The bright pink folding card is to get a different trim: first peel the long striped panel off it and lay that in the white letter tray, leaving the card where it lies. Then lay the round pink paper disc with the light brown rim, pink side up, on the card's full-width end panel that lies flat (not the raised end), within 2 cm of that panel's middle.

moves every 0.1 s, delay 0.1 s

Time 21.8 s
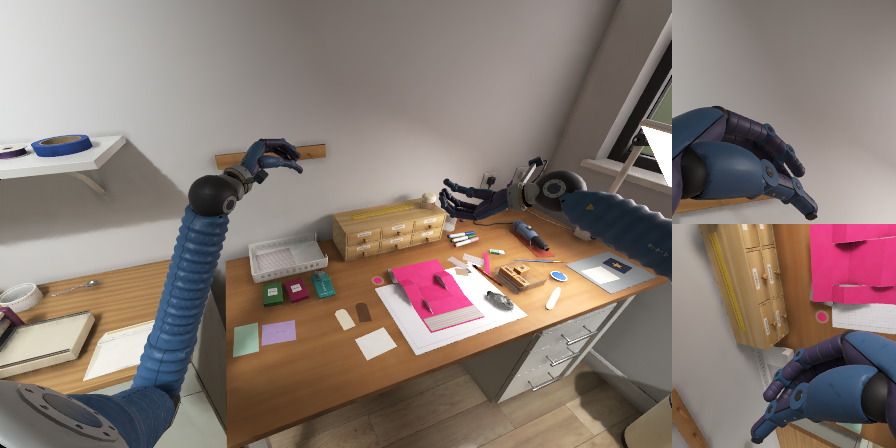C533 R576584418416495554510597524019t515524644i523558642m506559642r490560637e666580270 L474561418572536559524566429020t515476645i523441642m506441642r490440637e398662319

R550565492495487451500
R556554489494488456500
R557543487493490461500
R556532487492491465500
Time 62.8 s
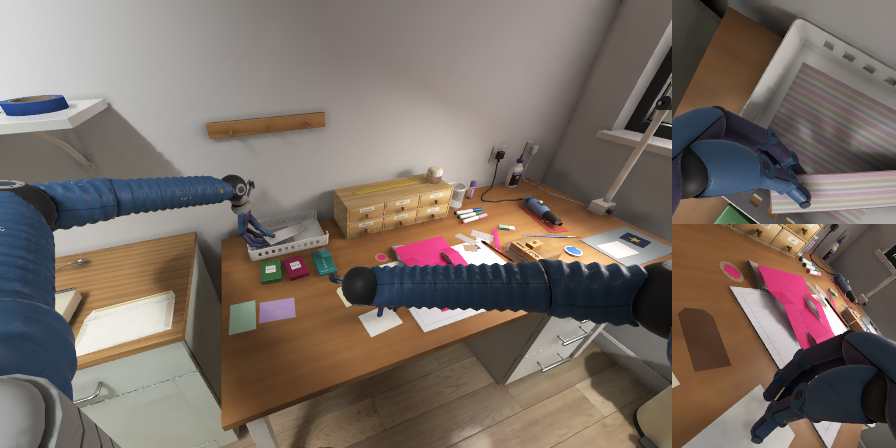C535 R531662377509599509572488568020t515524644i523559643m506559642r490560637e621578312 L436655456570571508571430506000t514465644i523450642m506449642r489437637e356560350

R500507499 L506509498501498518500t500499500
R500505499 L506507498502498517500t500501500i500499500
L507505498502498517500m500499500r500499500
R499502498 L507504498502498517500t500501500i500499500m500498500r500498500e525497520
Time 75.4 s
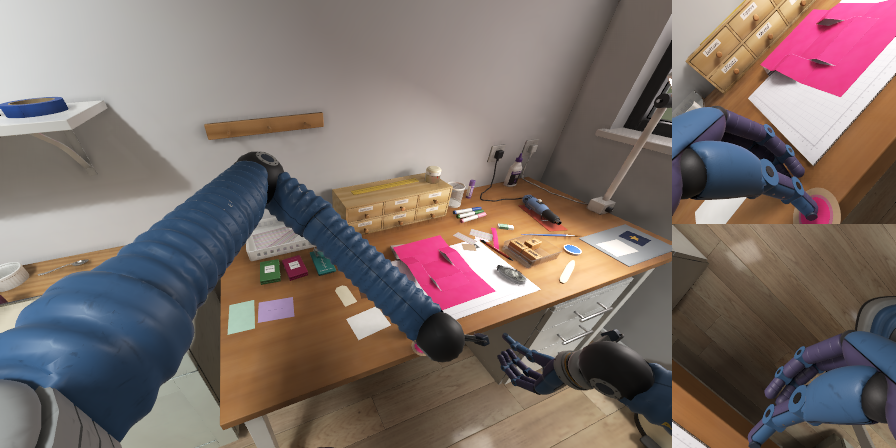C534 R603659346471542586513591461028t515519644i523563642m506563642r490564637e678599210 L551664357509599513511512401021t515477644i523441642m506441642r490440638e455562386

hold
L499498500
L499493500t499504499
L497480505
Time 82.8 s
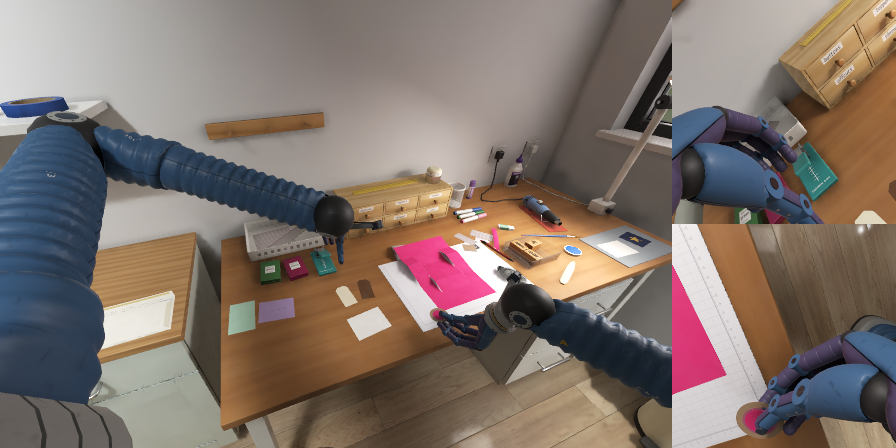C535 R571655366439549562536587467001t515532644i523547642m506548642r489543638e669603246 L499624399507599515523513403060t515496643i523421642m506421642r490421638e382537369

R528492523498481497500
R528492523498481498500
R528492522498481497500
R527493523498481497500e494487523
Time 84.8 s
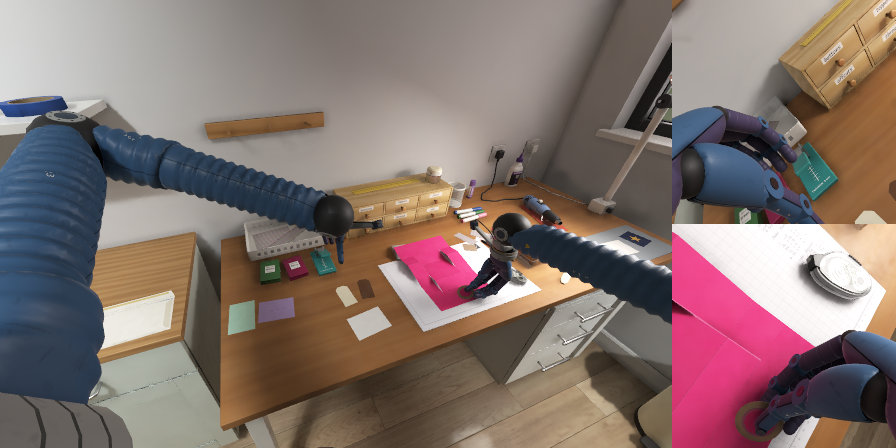C535 R600662395447584490582554516002t515531644i523548643m506549642r489543638e655585281 L498624399507599515523513404060t515496643i523421642m506421642r490421638e382537369

R494498498503500486500t500496500i500503499m500503499r500503500
R496498497502500487500t500494500i500507499m500507499r500506500 Le505497502
R496497498502500488500t500494500i500508499r500509500
R497498498503500487500t500496500i499506500m500503500r500509500
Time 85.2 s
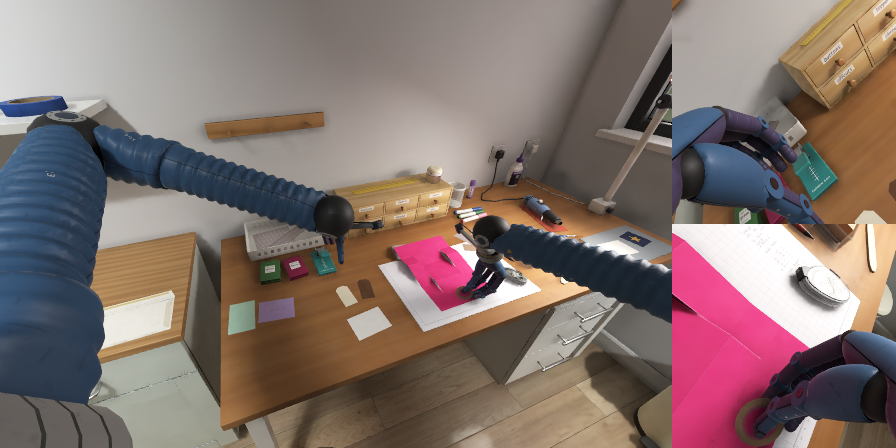C535 R599663394465594493592535518010t515528644i523553642m506554642r489547638e653581285 L499624399507599515523513403060t515496643i523421642m506421642r490421638e382537369

R497501498503500486500t499500500i499502500m500500501
R497500499503500486500t500502500i500499501
R496499499502500488500m500499500
R498499498501500492500i500500499r500497500
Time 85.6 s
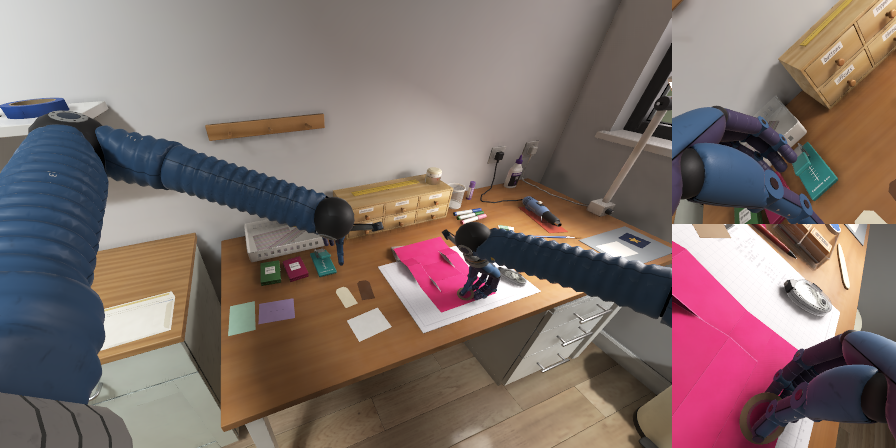C534 R598664395484599497597516519016t514526644i523558642m506556643r489556638e649578290 L499625399507599515523513404060t515496643i523421642m506421642r490421638e383537369

Ri500500499r500496500
Rt500503500i500499499m500498499r500496500
hold
hold
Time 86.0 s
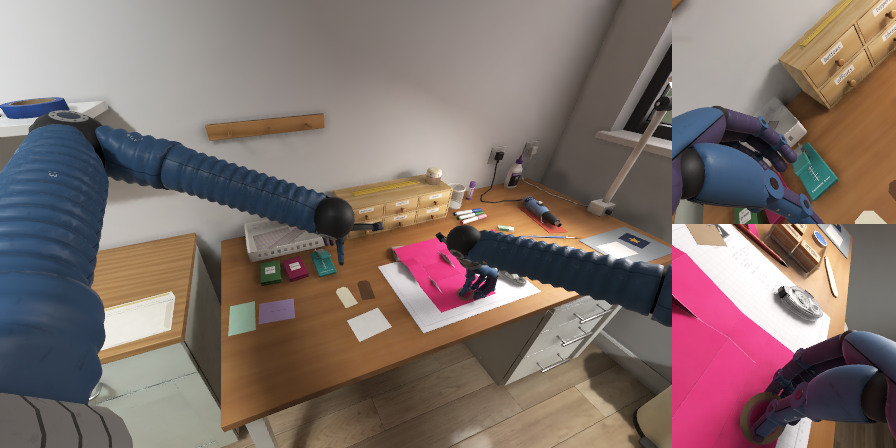C534 R598664395491600498598509519016t515526644i523558642m506556642r489553638e648577292 L499625399507599515523513403060t515496643i523421642m506421642r490421638e383537369

R500501499501500497500
R500501498501500494500
R499501498501500492500t501502500m499500500r500502500
R500502498502500492500t501500500i499500500m500502500r500505500
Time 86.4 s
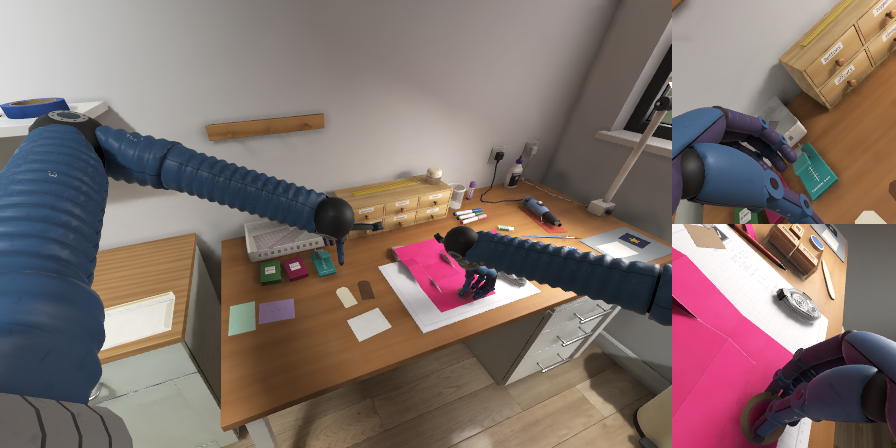C534 R598664395495600499598505519016t514526644i523558642m506556642r489552638e647576293 L499625399507599515523513404060t515496643i523421642m506421642r490421638e383537369

R501503499502500493500t500498500i500501500m500503500r500507500
R502504499501500494500m500503500r500506500
R503504499t501495500i500504500m500505499r500507500
R503504498500500498500t501492500i500507500m500509499r500508500
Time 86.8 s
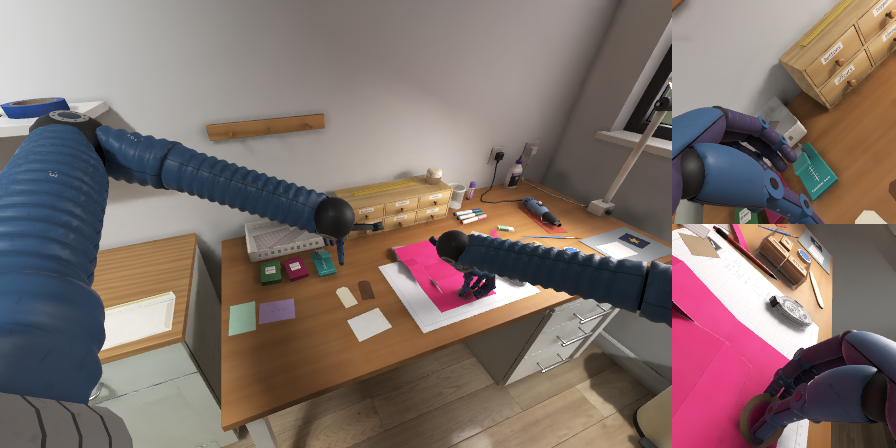C534 R599664395505600501598495519022t514523644i523560642m506560643r489559638e645575295 L499625399507599515523513403060t515496643i523421642m506421642r490421638e383537369

R504504498t501491500i500508500m500509499r500507500
R503502499t501493500m500505500
R503501499500500501500t501495500i500501500m500499500
R503501499500500502500i500498500
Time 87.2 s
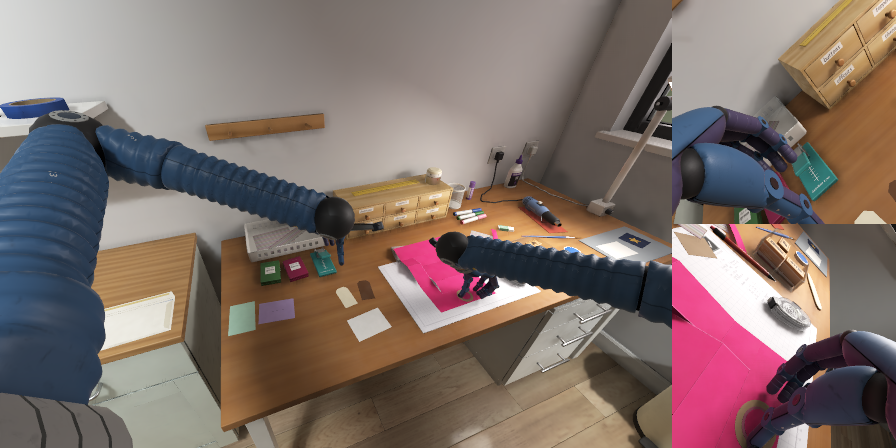C534 R600664395507600501598493519038t515515644i523569643m506570642r489568638e645575295 L499625399507599515523513404060t515496643i523421642m506421642r490421638e383537369

R503501499
R502499499500500501500
R501494499
R500488499t500501500
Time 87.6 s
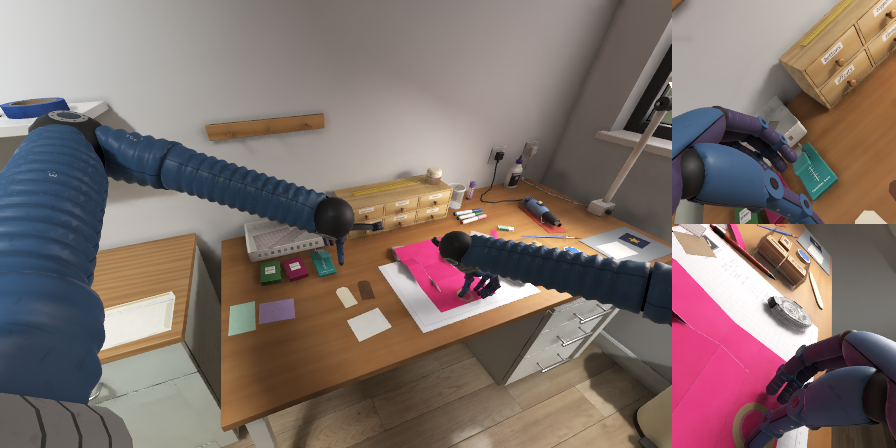C534 R601664395504600501598495519039t515513644i523567643m506567642r489568638e646575294 L499625399507599515523513404060t515496643i523421642m506421642r490421638e383537369

R500477499t500502500
R500471499t500503500
R500478499
hold
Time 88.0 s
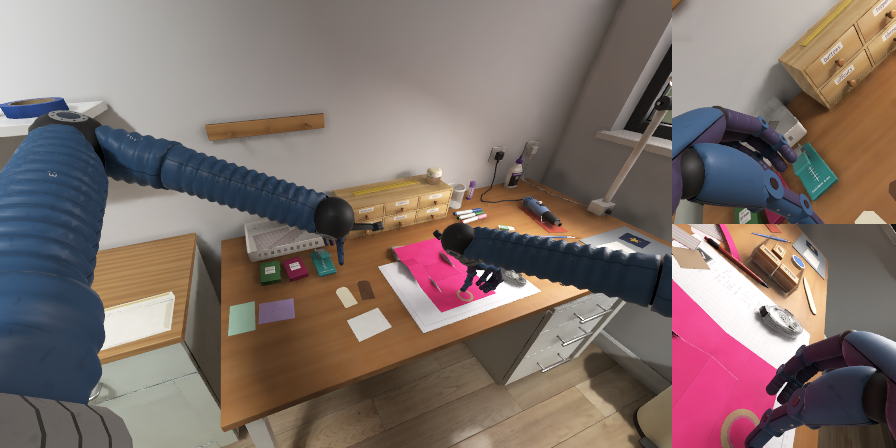C535 R601657395504600501598496519037t515514644i523567643m506567642r489568638e647571294 L499625399507599515523513403060t515496643i523421642m506421642r490421638e383537369

hold
hold
hold
hold
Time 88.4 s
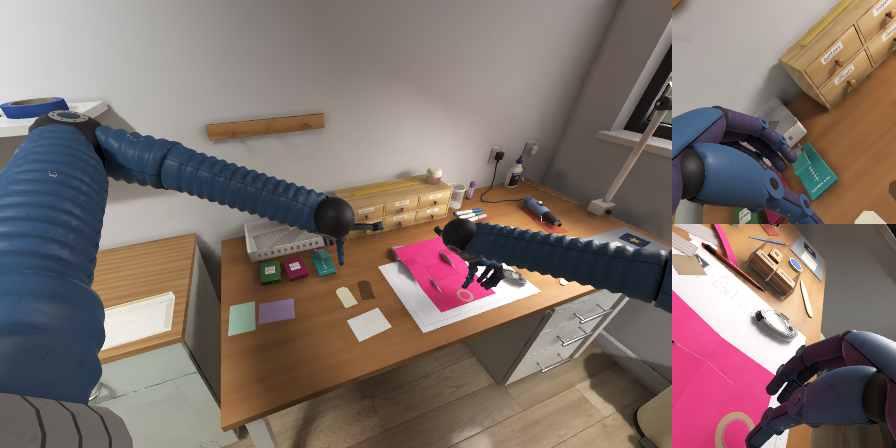C535 R601655395504600501598496519036t515516644i523567642m506567642r489568638e647570294 L499625399507599515523513403060t515496643i523421642m506421642r490421638e383537369

R510483494t499497500i500504500m500504501r500503500
R521468489t499493500i500507500m500507501r500507500
R530462484501500501500t500490499i500510500m500510500r500510500
R532466481502499502500t500491499i500508500m500508500r500508499
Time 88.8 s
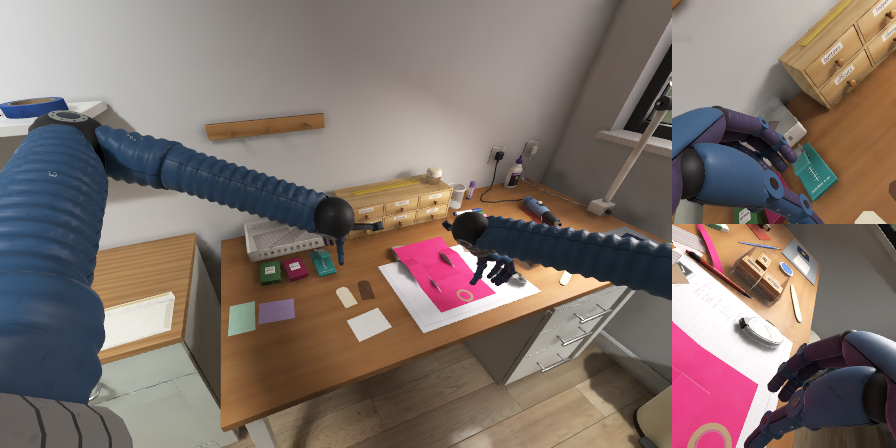C535 R607647392504600501598495519047t515511644i523572643m506573643r489573638e651566290 L499625399507599515523513403060t515496643i523421642m506421642r490421638e383537369

R537472479507496504500
R540477477512493505500r500502500
R543482473515492506500
R544484472515491507500
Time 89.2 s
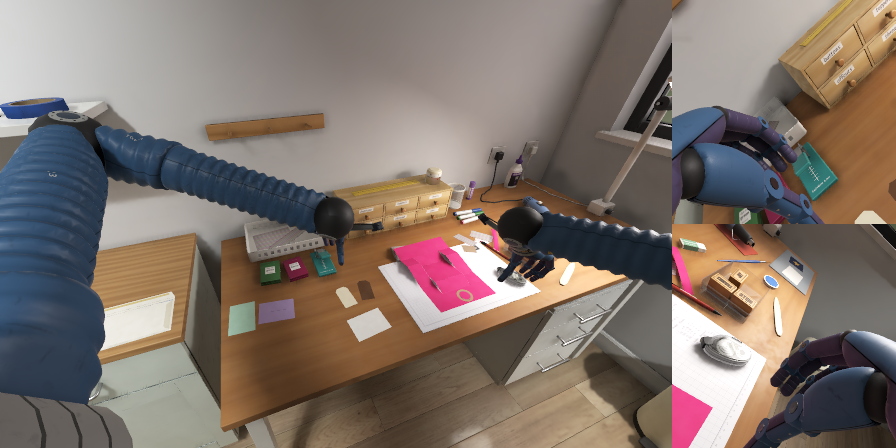C534 R622636384498599514597498525060t515503643i523579643m506579642r489580637e665560272 L499625399507599515523513403060t515496643i523421642m506421642r490421638e383537369

R546485472515491507500
R546485473515492507500
R545486473515492507500
R543486474515492507500
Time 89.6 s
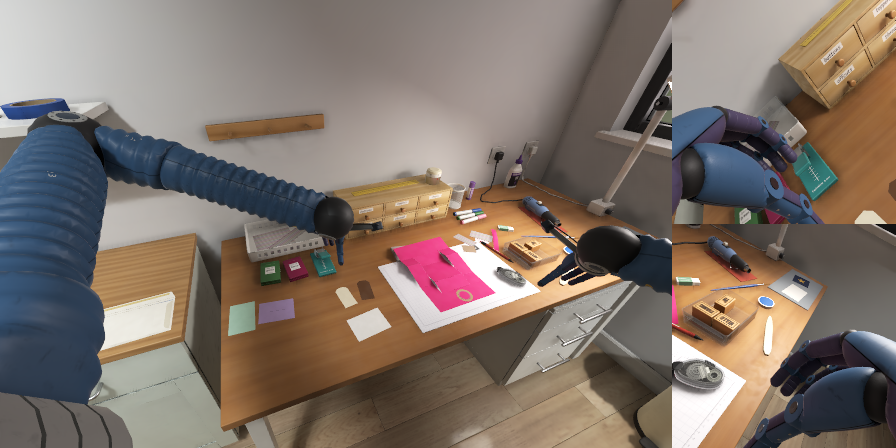C534 R640630375486593534593501537060t515503643i523579643m506579642r489580638e679561242 L498624400507599515523513403060t515496643i523421642m506421642r490421638e382537369

R538487477513493506500
R532490481510495505500
R524492486508496503500
R517494490506497502500
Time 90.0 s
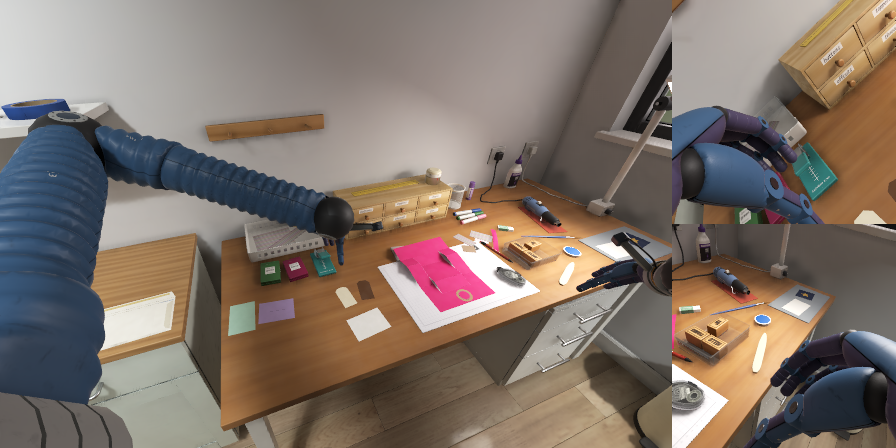C534 R654625367475585547589501546060t515503643i523579643m506579642r489580638e685563216 L499624400507599515523513404060t515496643i523421642m506421642r490421638e382537370

R509496494504498501500
hold
hold
hold
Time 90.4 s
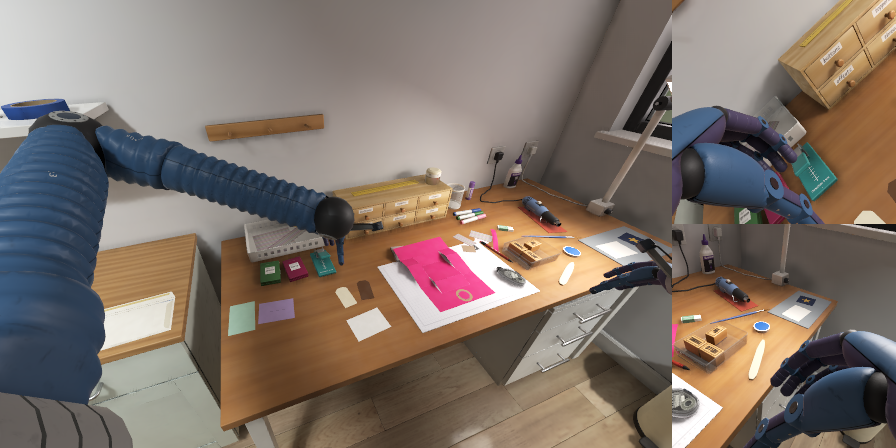C534 R658624365473582551588500548060t515503643i523579643m506579642r489580638e685563208 L499625400507599515523513403060t515496643i523421642m506421642r490421638e382537370

hold
hold
R497498501
hold
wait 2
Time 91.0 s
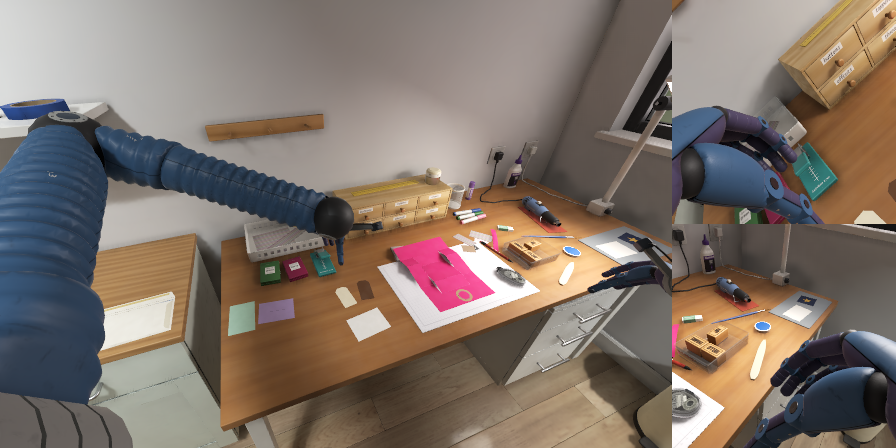C534 R658624365473582551588500548060t515503643i523579643m506579642r489580638e685563209 L498624400507599515523513404060t515496643i523421642m506421642r490421638e382537370

hold
hold
hold
hold
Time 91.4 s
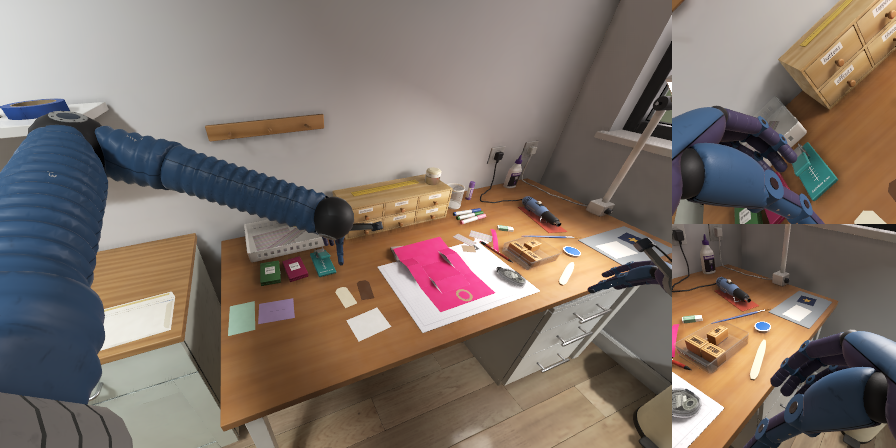C534 R658624365473582551588500548060t515503643i523579643m506579642r489580638e685563209 L498624400507599515523513404060t515496643i523421642m506421642r490421638e382537370

hold
hold
hold
hold
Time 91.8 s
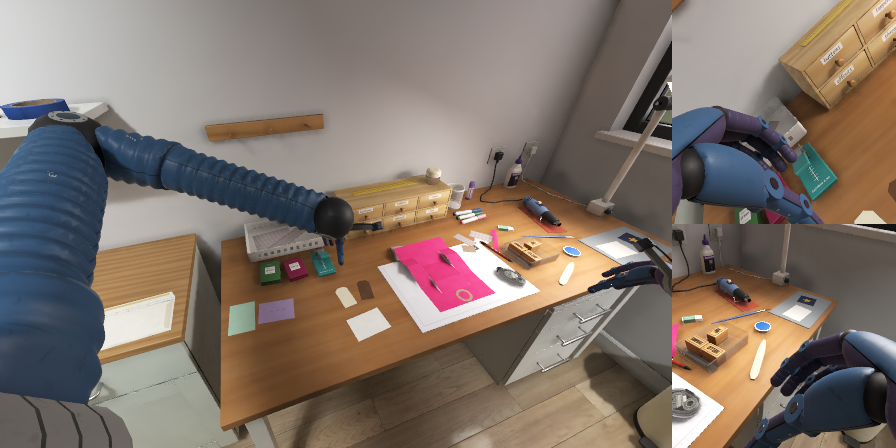C534 R658624365473582551588500548060t515503643i523579643m506579642r489580638e685563209 L498624400507599515523513404060t515496643i523421642m506421642r490421638e382537370

done
